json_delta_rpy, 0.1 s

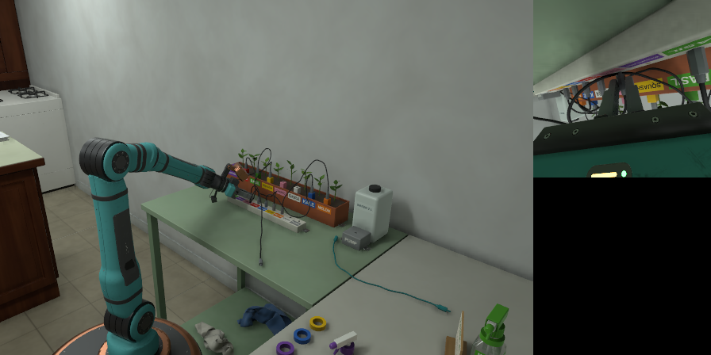R 680 140 53, 81 -33 -48, 37 93 0, 12. Base. Camera -296 -1232 816, 57 73 -37, 79 -61 1

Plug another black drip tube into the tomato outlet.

{"arm": {"position": {"x": 1.0, "y": -0.4, "z": -3.2}, "rotation": {"roll": 0.1, "pitch": 0.3, "yaw": 0.1}, "grip": 0.00}}
